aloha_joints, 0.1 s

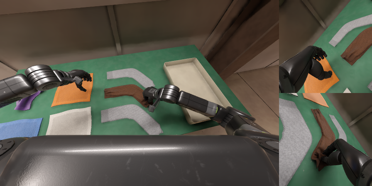R joints 31 39 -63 128 29 -70 29, 320 -54 841, -2 -1 -100, 70 71 -2, 0, tips 15 38 125, 20 54 126, 4 53 126, -13 47 122, -27 49 109. L joints 45 85 -58 134 49 -58 53, 370 310 951, 0 0 -100, -100 10 0, 55, tips 15 -12 124, 21 -82 125, 4 -82 125, -13 -82 122, -28 -85 110. Torso joints 332. Base. Head 0 60. Camera 64 1 1405, 48 0 -88, 0 -100 0
[0.787, 1.476, -1.005, 2.339, 0.850, -1.011, 0.933, 0.57, 0.015, -0.012, 0.124, 0.021, -0.082, 0.125, 0.004, -0.082, 0.125, -0.013, -0.082, 0.122, -0.028, -0.085, 0.110, 0.550, 0.688, -1.100, 2.231, 0.511, -1.221, 0.499, 0.00, 0.015, 0.038, 0.125, 0.020, 0.054, 0.126, 0.004, 0.053, 0.126, -0.013, 0.047, 0.122, -0.027, 0.049, 0.109, 0.332, 0.000, 0.000, 0.000, 0.000, 1.051]

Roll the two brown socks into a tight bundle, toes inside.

[0.787, 1.476, -1.005, 2.339, 0.850, -1.011, 0.933, 0.58, 0.015, -0.012, 0.124, 0.021, -0.082, 0.125, 0.004, -0.082, 0.125, -0.013, -0.082, 0.122, -0.028, -0.085, 0.110, 0.614, 0.643, -1.098, 2.220, 0.587, -1.337, 0.500, 0.00, 0.020, 0.078, 0.105, 0.019, 0.031, 0.116, 0.005, 0.042, 0.120, -0.013, 0.047, 0.122, -0.027, 0.049, 0.109, 0.332, 0.000, 0.000, 0.000, 0.000, 1.051]
